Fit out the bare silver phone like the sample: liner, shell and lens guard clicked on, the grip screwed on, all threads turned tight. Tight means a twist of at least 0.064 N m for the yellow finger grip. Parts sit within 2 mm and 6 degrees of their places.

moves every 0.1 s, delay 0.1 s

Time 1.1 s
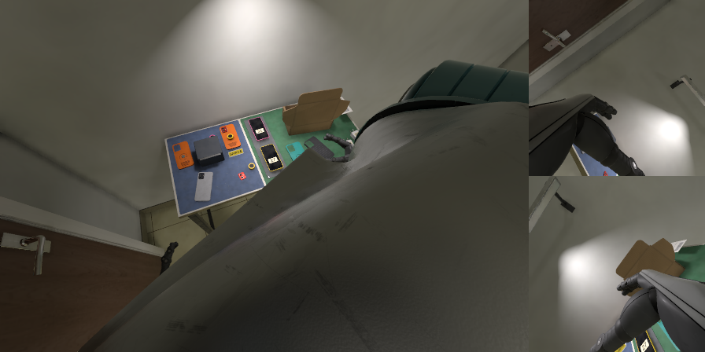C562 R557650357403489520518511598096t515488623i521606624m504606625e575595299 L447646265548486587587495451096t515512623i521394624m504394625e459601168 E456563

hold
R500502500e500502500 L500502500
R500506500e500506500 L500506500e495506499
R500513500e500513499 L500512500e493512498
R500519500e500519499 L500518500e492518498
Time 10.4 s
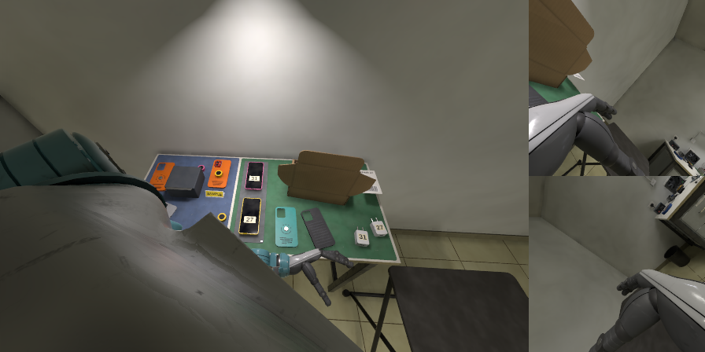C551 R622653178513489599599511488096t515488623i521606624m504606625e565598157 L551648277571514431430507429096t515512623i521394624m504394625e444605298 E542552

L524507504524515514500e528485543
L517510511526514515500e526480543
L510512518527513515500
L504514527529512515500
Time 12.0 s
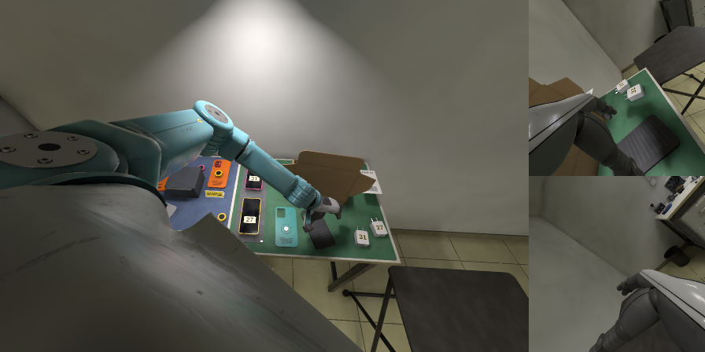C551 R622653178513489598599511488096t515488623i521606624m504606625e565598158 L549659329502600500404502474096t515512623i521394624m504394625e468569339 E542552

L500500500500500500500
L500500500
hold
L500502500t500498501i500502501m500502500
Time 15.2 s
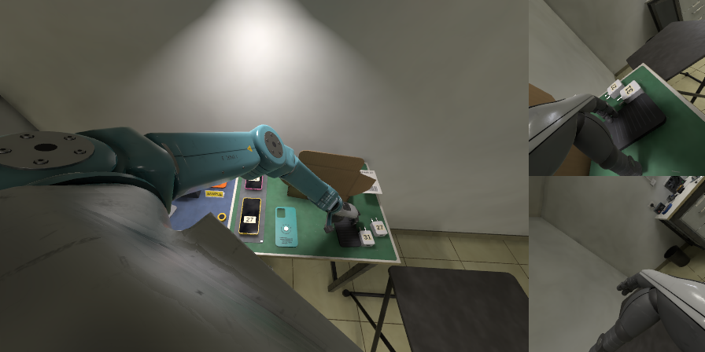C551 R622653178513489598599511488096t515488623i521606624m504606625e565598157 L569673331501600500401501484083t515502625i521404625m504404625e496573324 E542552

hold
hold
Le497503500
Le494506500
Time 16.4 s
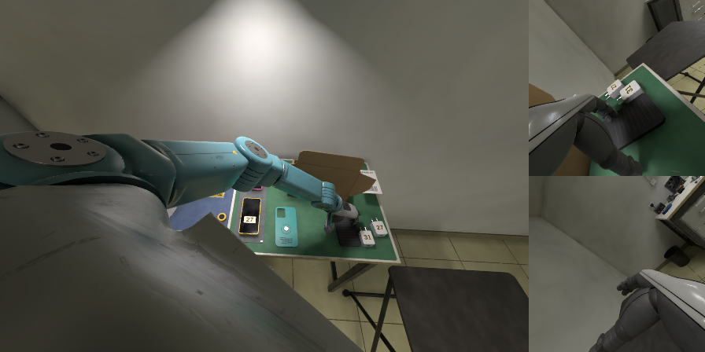C551 R622653178513489598599511488096t515488623i521606624m504606625e565598157 L569673331501600500401501484084t515502625i521404625m504404625e488582322 E542552

Le492514492
Le493514491
L504501500500503500500
L510501499500507500500
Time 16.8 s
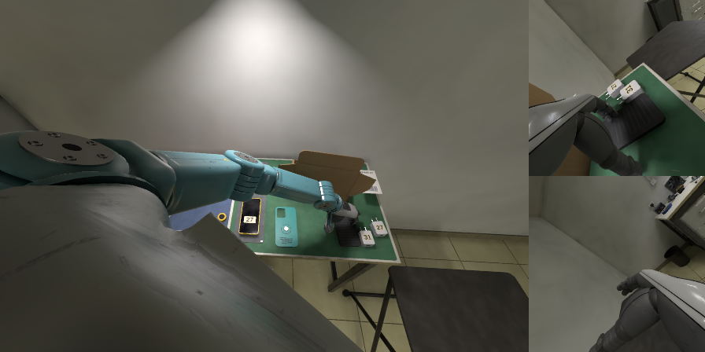C551 R622653178513489598599511488096t515488623i521606624m504606625e565598157 L569673331501600500401501485083t515502625i521404625m504405625e486586319 E542552

L515501500501509500500
L515500500501510500500
L511500500500508500500
Lm500498501
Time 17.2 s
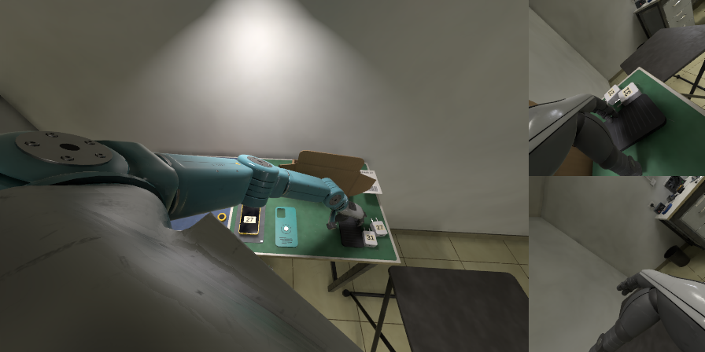C551 R622653178513489598599511488096t515488623i521606624m504606625e565598157 L575673331501600500400501497083t515502625i521404625m504405625e495584313 E542552

L502500500
Lm500499500
hold
L501500501501501500500t500503500i500497500m500496500
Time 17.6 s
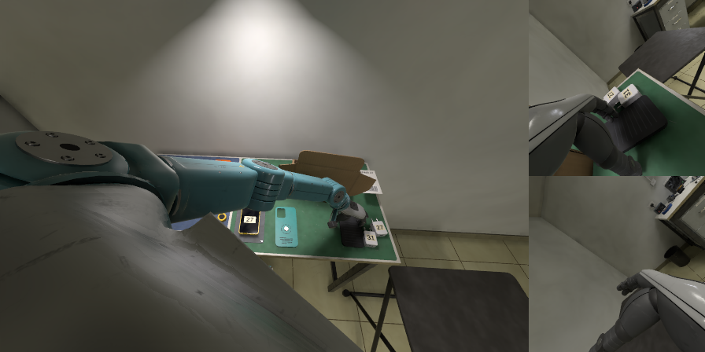C551 R622653178513489598599511488096t515488623i521606624m504606625e565598157 L575673331501600500400501498084t515502625i521404625m504404625e496584313 E542552

L503501503501505501500m500495500
L503502499500507501500
L501503494499505500500
L500500502500499500500e496501503
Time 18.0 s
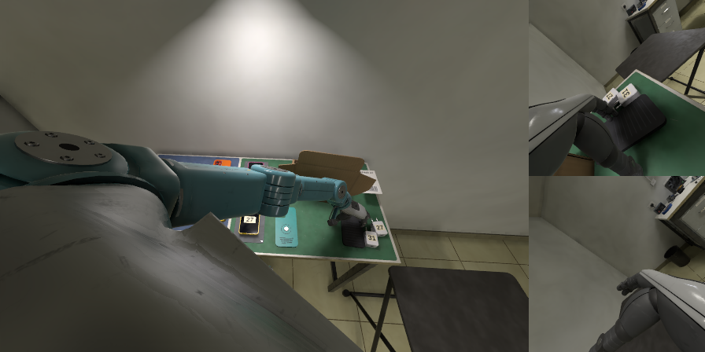C551 R622653178513489598599511488096t515488623i521606624m504606625e565598157 L576673331501600500400501505090t515505625i521401625m503400625e502583308 E542552

Re500500500 Lm501500500e494502505
Re501500502
Lm500501500
Lm500501500
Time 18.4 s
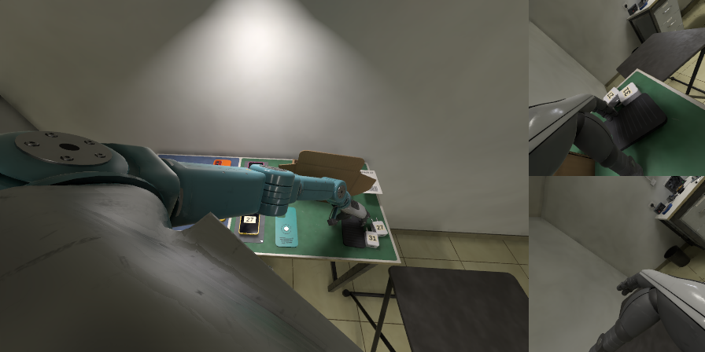C551 R622653178513489598599511488096t515488623i521606624m504606625e565598157 L576673332501600500400501503090t515505625i521401625m504400625e501583308 E542552

Lm500501500
Lm500501500
L500501501
L500502500e509496492
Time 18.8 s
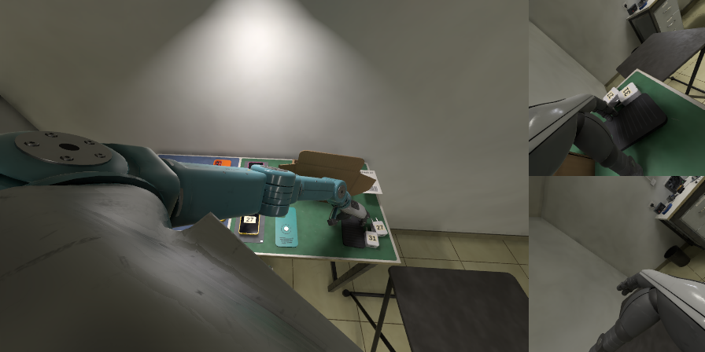C551 R622653178513489598599511488096t515488623i521606624m504606625e565598157 L576673332501600500400501503090t515505625i521401625m504400625e502582308 E542552

Le508497493
L499502499
hold
hold
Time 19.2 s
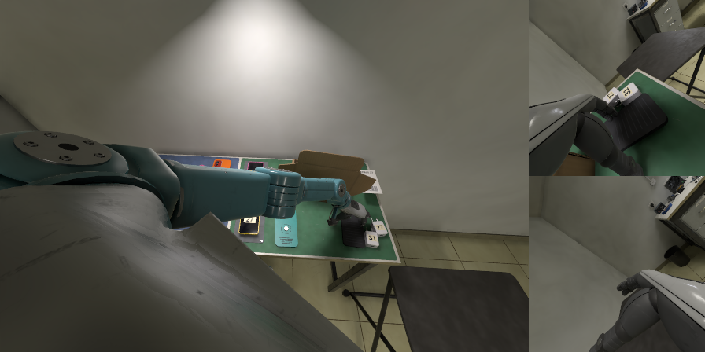C551 R622653178513489598599511488096t515488623i521606624m504606625e565598157 L577673332502600500400502503090t515505625i521401625m504401625e504582306 E542552

L496500503501498501500e479507516
L489501500m500500501
L483502496499498501500
L480502495499497500500
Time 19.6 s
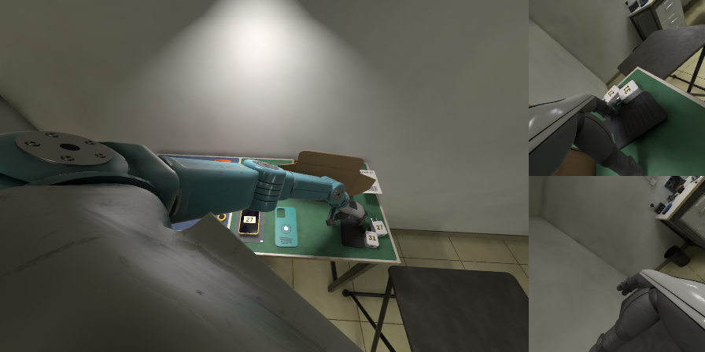C551 R622653178513489599599511488096t515488623i521606624m504606625e565598157 L573673332501600501400501500091t515505625i521401625m504399625e493585314 E542552

L477502496499496501500
L476502496499496501500m500503500
L475502497499496501500
L475502497500496501500m500504500
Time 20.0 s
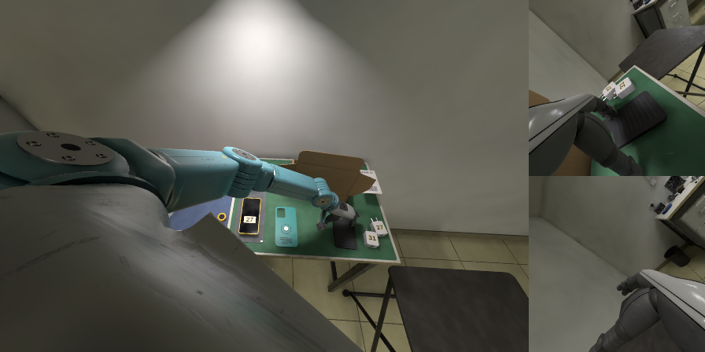C551 R622653178513489598599511488096t515488623i521606624m504606625e565598157 L564673331501600501400502495091t515505625i521401625m504399625e481585323 E542552

L476501497500496501500e473503508
L484496498500497501500
L492491500500498501500m500503501
L503488501m500500501
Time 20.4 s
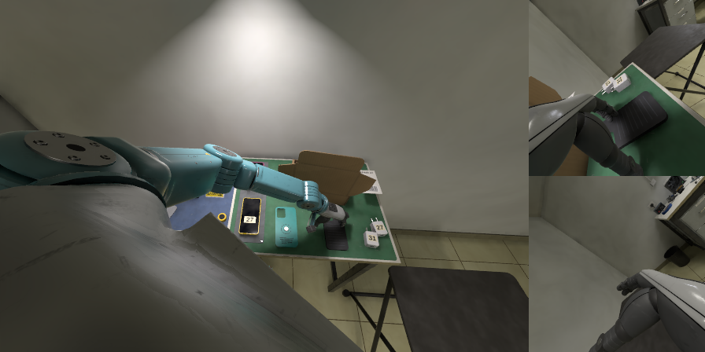C551 R622653178513489599599511488096t515488623i521606624m504606625e566598158 L557672330501600501400501490089t515505625i521401625m504403625e472586325 E542552

L510490501m500499500
L511493501
hold
L501500501m500499500
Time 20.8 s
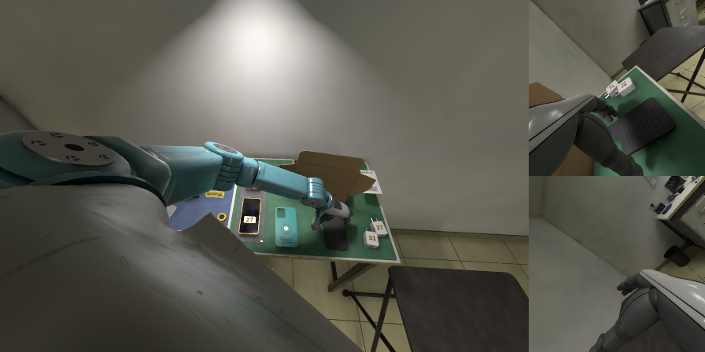C551 R622653178513489598599511488096t515488623i521606624m504606625e565598158 L560669330500600501400501490089t515505625i521401625m504402625e473585326 E542552

hold
hold
L503502497499504500500
L506505496499508499500
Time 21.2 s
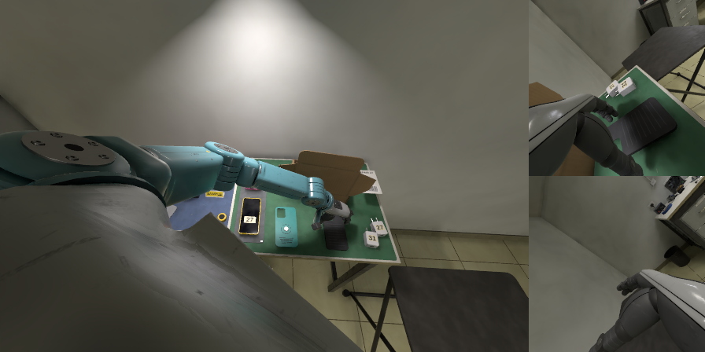C551 R622653178513489598599511488096t515488623i521606624m504606625e566598158 L561669330500600500400500492090t515505625i521401625m504401626e475585326 E542552

L508506495499510499500
L508507496500510499500
L506508497500508500500
L503509499500504500500
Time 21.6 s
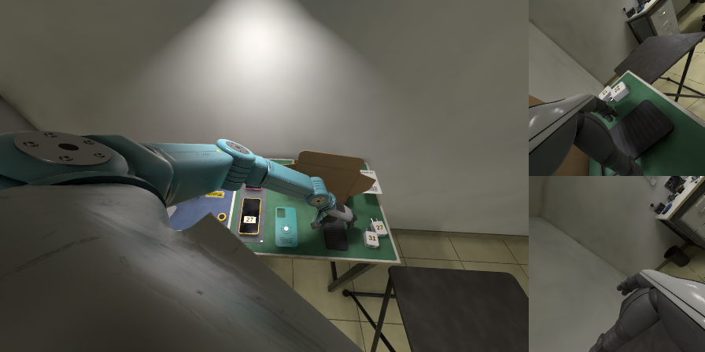C551 R622653178513489598599511488096t515488623i521606624m504606625e565598158 L564672328501600500400501505090t515505625i521401625m504401626e481583324 E542552

L502510499
L501511499
L500508500
hold
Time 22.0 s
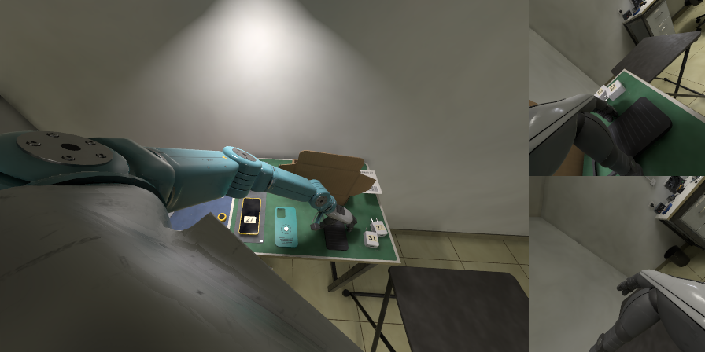C551 R622653178513489598599511488096t515488623i521606624m504606625e566598158 L565676328502600500400502506090t515506625i521401625m504402625e484585321 E542552

hold
hold
Lt500495500i500506500m500505500
L498504499t500489500i500511500
Li500504500
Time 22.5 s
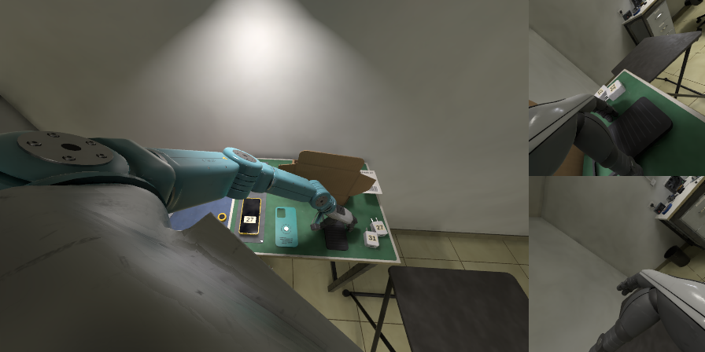C551 R622653178513489598599511488096t515488623i521606624m504606625e566598158 L565676328502600500400502506088t515506624i521405626m504403625e484585321 E542552

Lt500493501i500504500m500506501
Lt500492501
hold
Lm500505500
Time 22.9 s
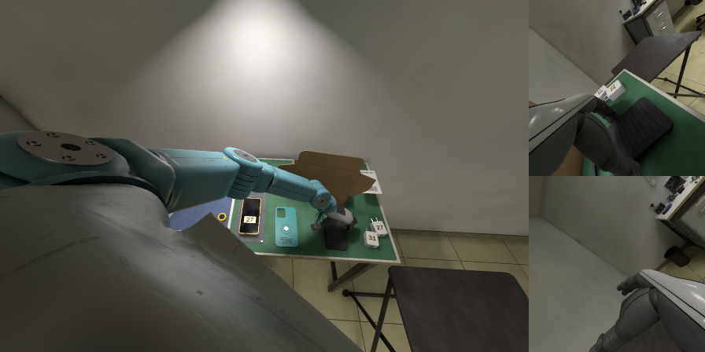C551 R622653178513489598599511488096t515488623i521606624m504606625e566598158 L565675328502600500400502506079t515502624i521411626m504406625e484585321 E542552

hold
Lm500505500
Lt500496501i500501500m500501500
Lt501490501i500505500m500502500
Lt501485501i500508500m500504500
Lt501484501i500508500
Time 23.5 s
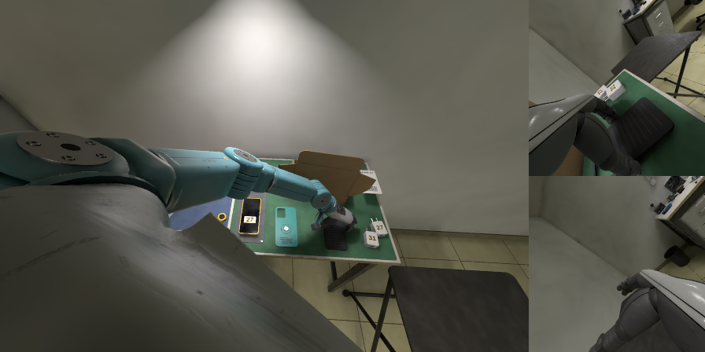C551 R622653178513489598599511488096t515488623i521606624m504606625e566598158 L565675328501600500400501506075t515501624i521413625m504409625e484585321 E542552

Lt501484500m500504500
L498504499t501484500i499508500
Li499509500m500503500
Lt501484500i499510500m500504500
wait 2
L497498500
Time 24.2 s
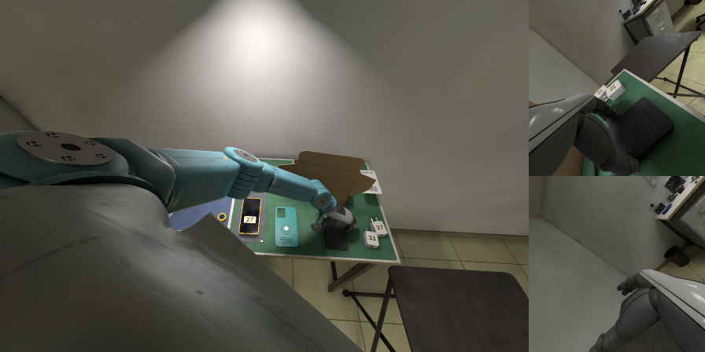C551 R622653178513489598599511488096t515488623i521606624m504606625e566598158 L565675328501600500400501507072t515499624i521413625m504411625e484585321 E542552

L495492499500501499500
L491484498502502497500
L482479495503502495500
L468478492505504491500
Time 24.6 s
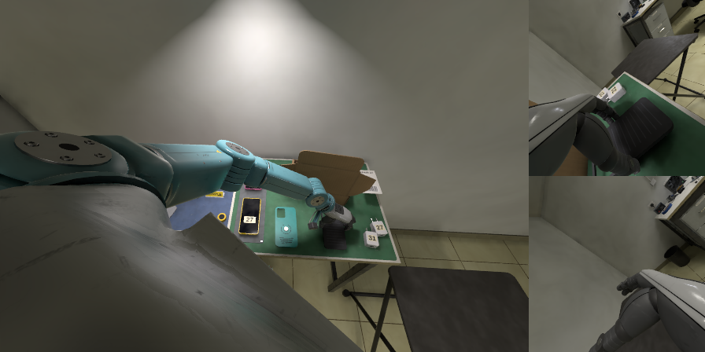C551 R622653178513489598599511488096t515488623i521606624m504606625e565598158 L561670327505600502400504509072t515498624i521412625m504411625e475583327 E542552

L456480489507505489500
L449483488508506489500
L447486488508507490500
L447491488508507492500
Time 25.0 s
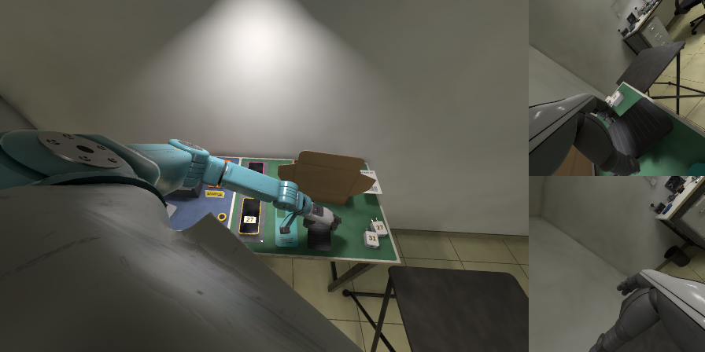C551 R622653178513489598599511488096t515488623i521606624m504606625e566598158 L542662323520597512403518518072t515498624i521412625m504411625e446585328 E542552

L446494488507507495500
L446495488505507498500
L447496488504507500500
L448498488502507503500
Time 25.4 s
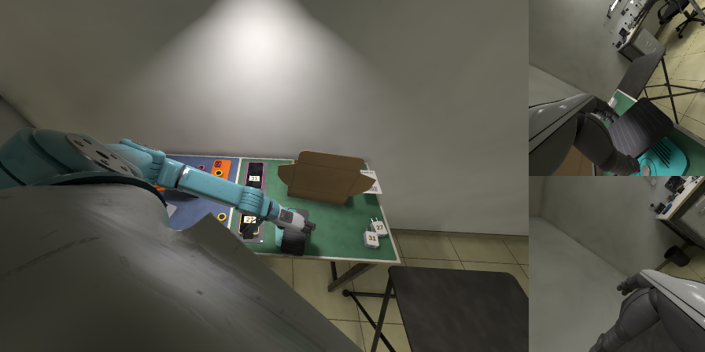C551 R622653178513489598599511488096t515488623i521606624m504606625e566598158 L520660319526595517407521529072t515498624i521412625m504411625e425580325 E542552

L450499489501507505500
L458499491500506506500
L468500493500505506500
L483500497t500485500i500510500m500503500
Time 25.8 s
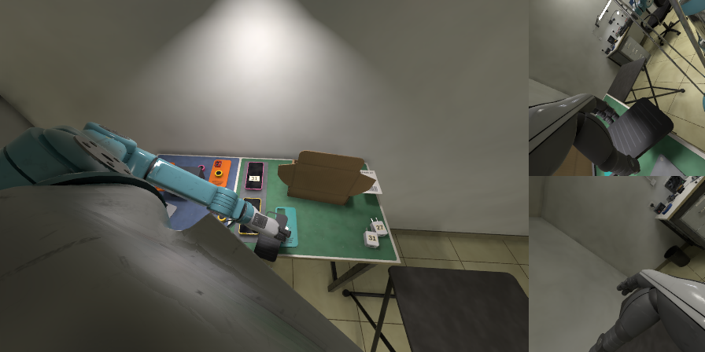C551 R622653178513489598599511488096t515488623i521606624m504606625e566598158 L502659315521596516408513538072t515498624i521412625m504411625e415570327 E542552

L494500499
L499500500500500501500
hold
hold
